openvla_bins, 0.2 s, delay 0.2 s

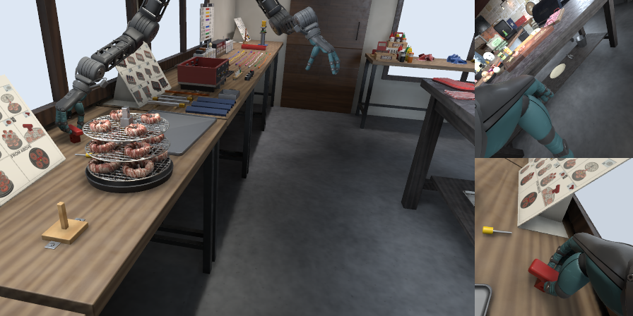R -586 -105 1264, -4 91 42, -65 29 -70, 22, tips 15 28 125, 24 64 126, 6 64 125, -10 40 65. L 355 -376 1502, -5 91 42, -86 -25 45, 96, tips 15 12 123, 21 -106 124, 4 -106 125, -13 -107 122. Base. Camera 1368, 5 -91 -42

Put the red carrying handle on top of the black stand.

136 108 111 129 116 122 16 128 128 128 128 127 128 127 127 128 128 128 127 128 128 128 128 128 128 255 128 128 128 128 128 128 128 128 128 128 128 128 128 128 128
